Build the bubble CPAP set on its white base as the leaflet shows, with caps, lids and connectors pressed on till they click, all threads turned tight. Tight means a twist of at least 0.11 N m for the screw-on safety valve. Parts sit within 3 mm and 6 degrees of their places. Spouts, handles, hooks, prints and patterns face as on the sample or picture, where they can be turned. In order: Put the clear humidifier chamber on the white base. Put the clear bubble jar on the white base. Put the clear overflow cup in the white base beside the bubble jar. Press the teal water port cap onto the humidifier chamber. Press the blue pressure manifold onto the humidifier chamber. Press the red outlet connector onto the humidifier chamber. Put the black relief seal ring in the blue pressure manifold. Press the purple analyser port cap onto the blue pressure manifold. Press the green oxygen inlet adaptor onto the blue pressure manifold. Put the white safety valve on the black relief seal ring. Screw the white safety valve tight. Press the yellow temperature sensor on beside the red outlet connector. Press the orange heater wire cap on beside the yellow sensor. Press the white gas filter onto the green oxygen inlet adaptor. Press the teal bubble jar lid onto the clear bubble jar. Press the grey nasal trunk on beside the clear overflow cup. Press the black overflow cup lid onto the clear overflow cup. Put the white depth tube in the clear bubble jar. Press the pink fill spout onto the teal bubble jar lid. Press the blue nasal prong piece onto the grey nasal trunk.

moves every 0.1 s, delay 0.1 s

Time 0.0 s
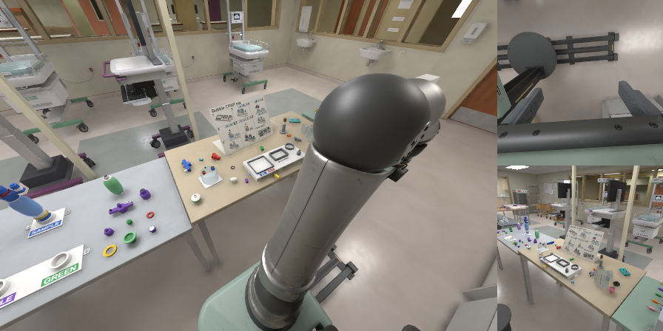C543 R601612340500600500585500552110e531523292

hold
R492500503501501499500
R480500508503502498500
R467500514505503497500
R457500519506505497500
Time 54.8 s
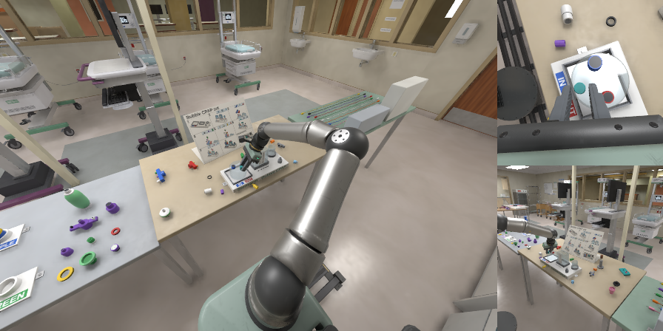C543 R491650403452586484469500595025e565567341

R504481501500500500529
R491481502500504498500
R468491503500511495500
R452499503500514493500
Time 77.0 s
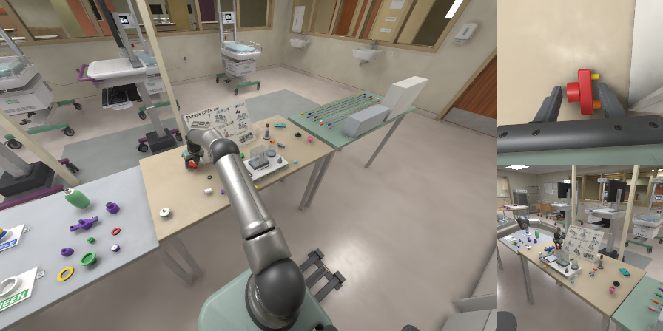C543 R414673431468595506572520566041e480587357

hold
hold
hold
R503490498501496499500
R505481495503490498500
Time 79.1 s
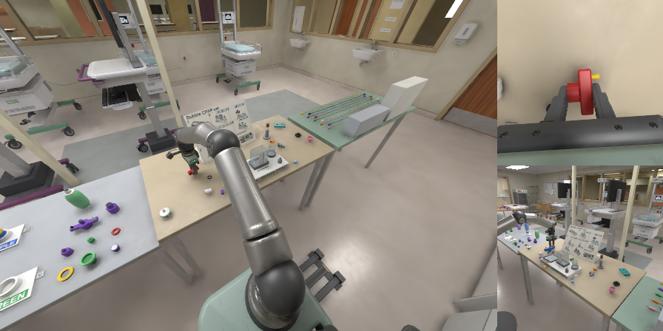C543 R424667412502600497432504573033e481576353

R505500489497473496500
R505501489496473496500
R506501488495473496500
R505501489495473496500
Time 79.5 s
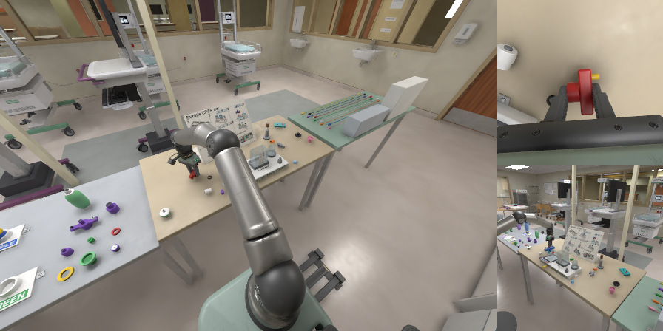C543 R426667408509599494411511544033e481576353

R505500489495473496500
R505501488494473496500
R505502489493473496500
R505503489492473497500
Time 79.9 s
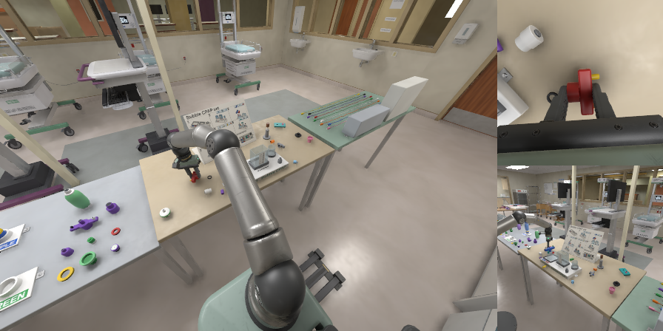C543 R429667402520598491402520496033e481576352

R505503489492474497500
R505503490492476497500
R504505492493480498500
R503507494495485498500e502506503
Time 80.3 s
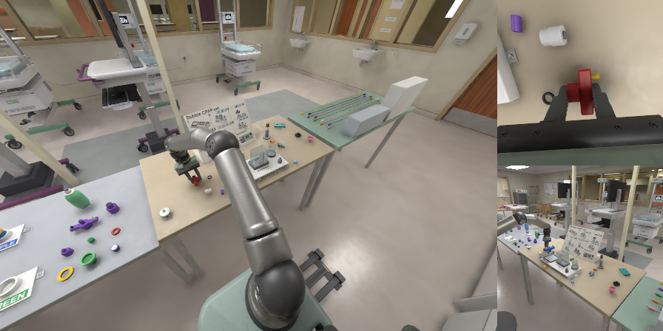C543 R431669398528595489412521457033e480577353

R502504496497492499500
hold
hold
hold
hold
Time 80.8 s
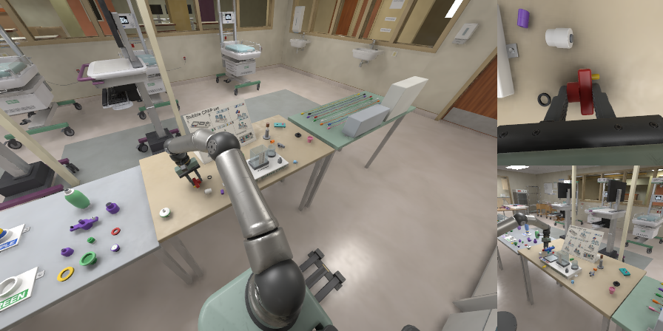C543 R432670396530595488417520447033e481579354

hold
R500504501501500500500
R500507501
hold
hold
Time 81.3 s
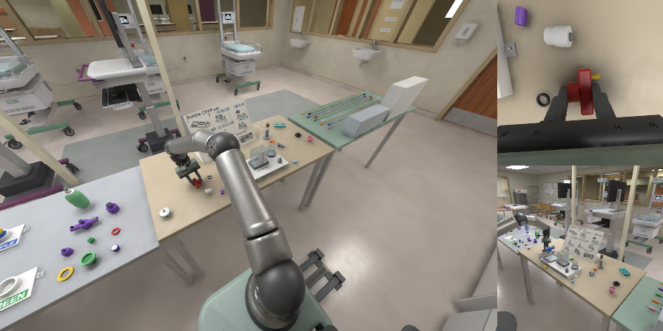C543 R432672396530595489417520448033e481580354

R500500500
R500502500
R500503500
R500503500500499500500
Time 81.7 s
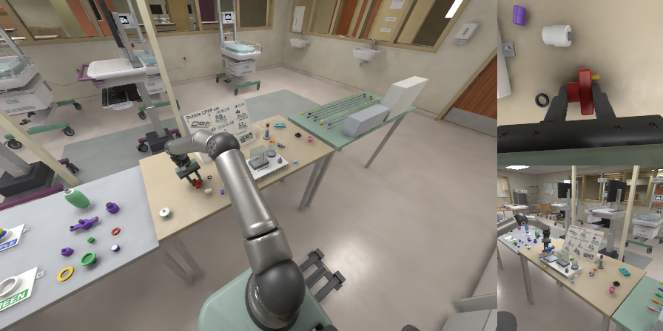C543 R432672396530595489417520448033e480580354

R500503500
hold
hold
R500501499500500500510
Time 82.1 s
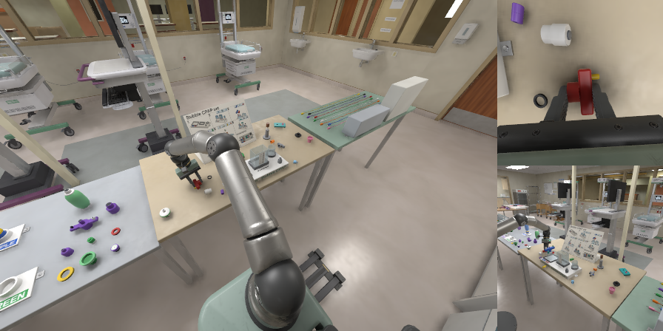C543 R432673397530595489418520447033e480580354

R500501499500500500509
R500501500
hold
R500498501
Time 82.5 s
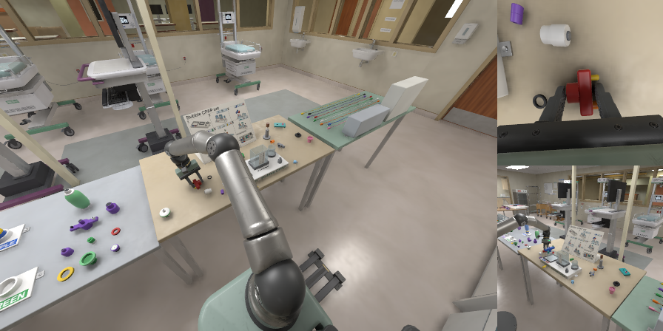C543 R431674396530595489418520447042e480580354

R497487502
R494476502502502499500
R494474501508508496500
R497479500514515492540
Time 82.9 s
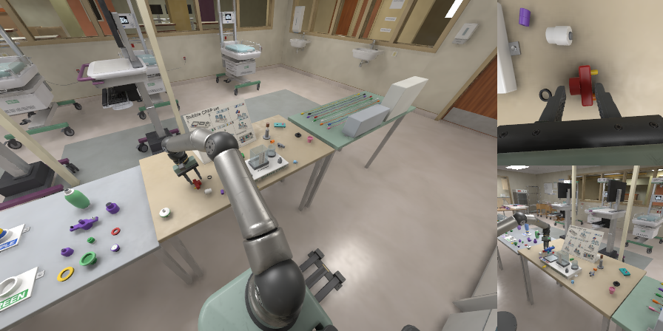C543 R430667397531595491416523450042e480578353

R499484499518519490500
R500488499520519490500
R500491499521519491500
R499494499521519492500
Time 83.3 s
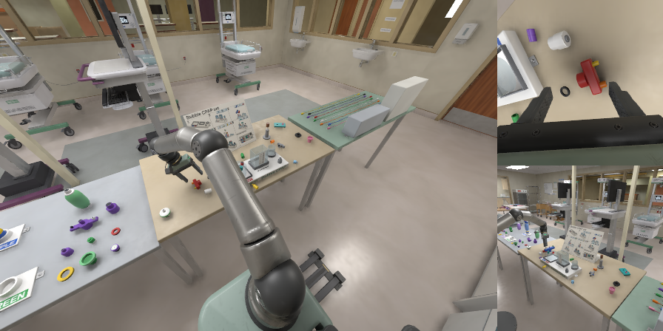C543 R430660397544590506412544484082e473572346

R499495499522518493500
R499496499523518493500
R500497499524517494500
R499499499524516496500
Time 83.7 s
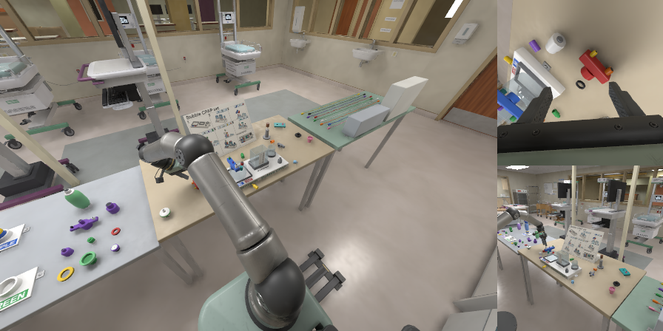C543 R429658396557579521419552526082e464571339

R499500498525515497500
R499502498525515497500
R499504498526514498500
R499505499527513498500
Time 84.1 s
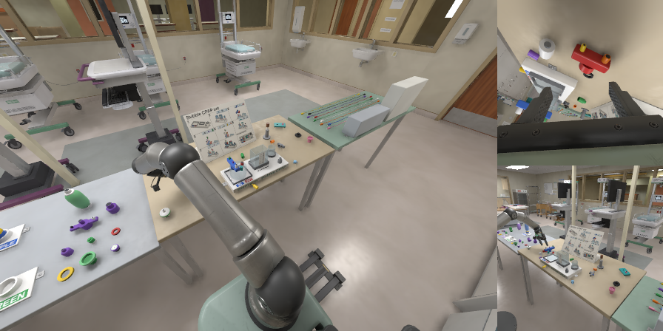C543 R429658396567565535431538562082e455573332

R499508498526511499500
R498511498525510500500
R499511498522508500500
R499510499516505500500
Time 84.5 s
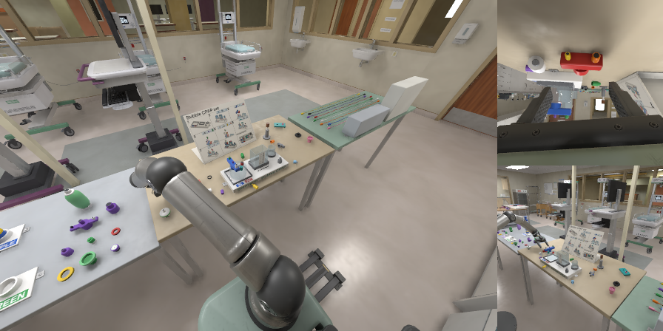C543 R428662395575548545444510582082e446580327

R499505499508502500500
R500501500
R500500500500500500500
R500500500
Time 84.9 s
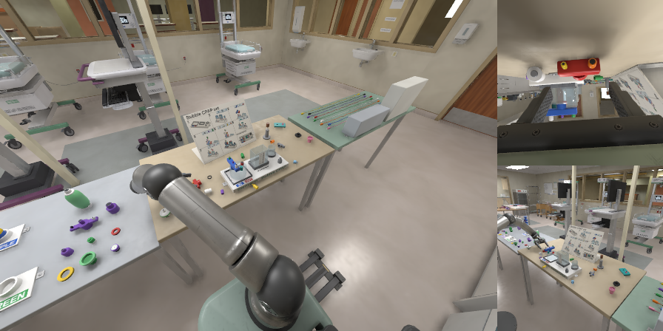C543 R428664395576543548446500584082e443585325

hold
hold
R502506501500501501500
R504512503
R504515503
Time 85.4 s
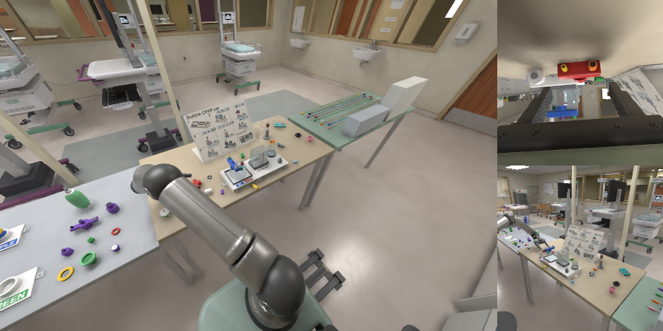C543 R429666395576544547447500585082e443585325

R503515502
R503512502
R503509502e502505505
R501506501
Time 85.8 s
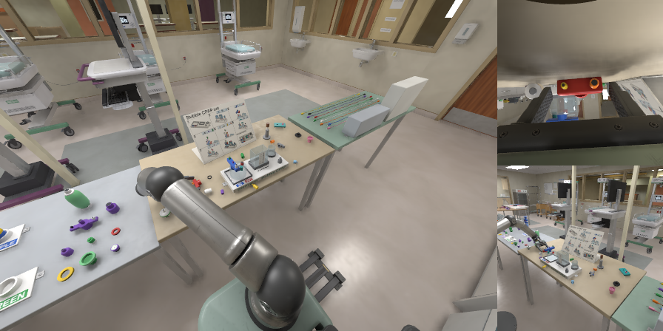C543 R430671396576544547447500585082e442589326

R501504500
R500502500
hold
hold
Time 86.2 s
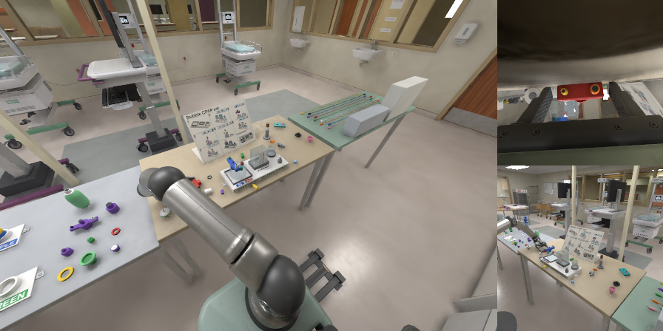C543 R430673396576544547447500585082e443590327

R500500500500500500460
R500500500500500500460
R500500500500500500460
R500500500500500500490
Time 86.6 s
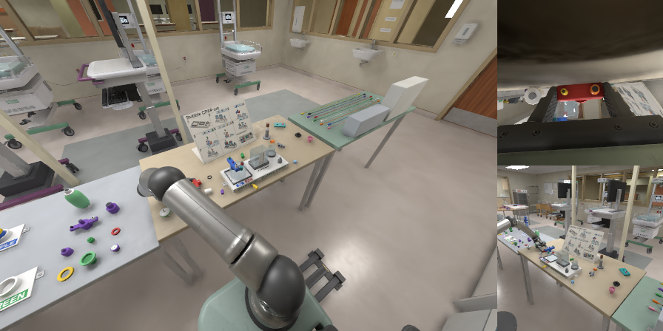C543 R430673396576544547447500585063e443590327

R500500500500500500490
R500500500500500500490
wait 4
R498488498
R498475498499500502500
R508465501495500508500
R519462505491500514500
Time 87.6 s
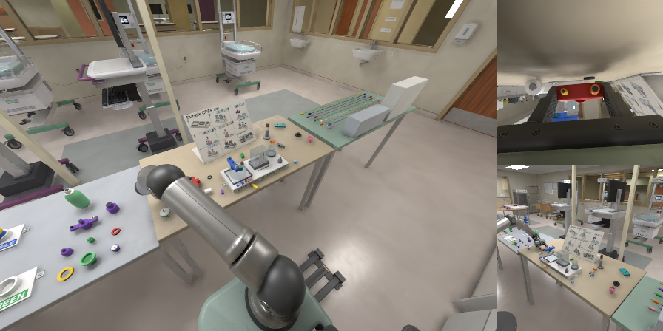C543 R430668396576545547447500585063e444586327

R525460507489501517500
R526461507489501518500
R527462508488500518500
R527463507487500519500
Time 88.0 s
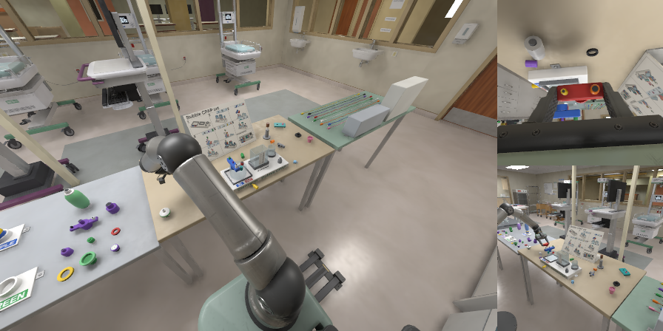C543 R440651398562568539447500585063e462560328

R529467508487500521500
R531471509486500522500
R532477509486500522500
R532482509486501522500
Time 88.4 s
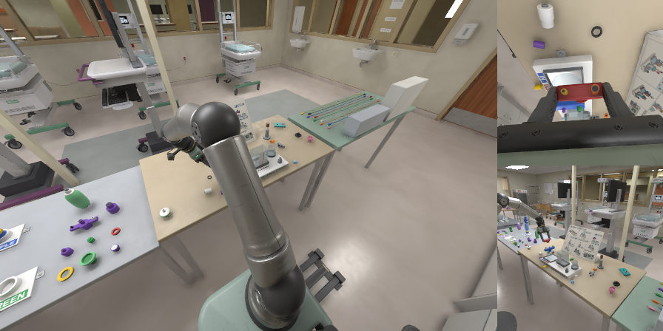C543 R453636402536590523447500585063e486544328

R532487509485501523500
R532492509485500523500
R532496509485500523500
R531499509486500523500
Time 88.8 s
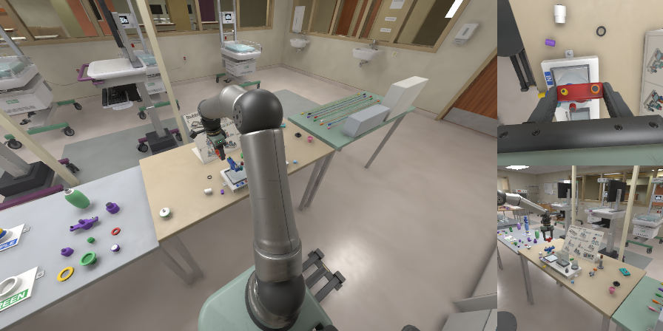C543 R467629406503600501447501585063e507540331

R531503509486500523500
R531507509486500523500
R531514509486500522500
R529521508487500520500
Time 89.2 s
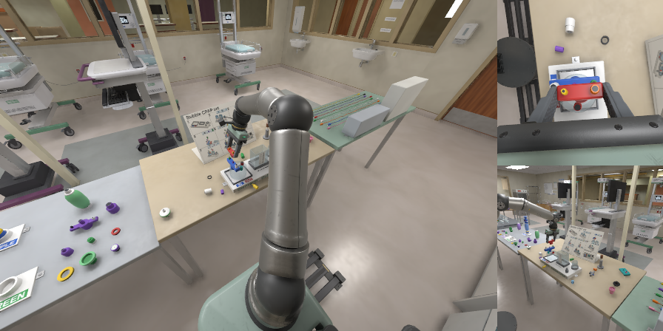C543 R481630410468593480447500585063e525547340

R520524505491500514500
R510523502495500508500
R503514501
R502505501
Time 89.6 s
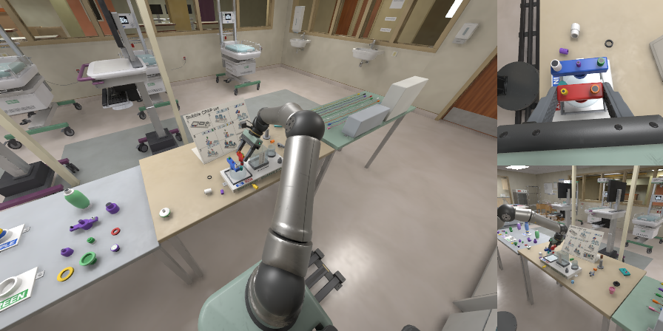C543 R490639412449580468447500585063e537560349

hold
hold
hold
R500501500500499500500
R500502501
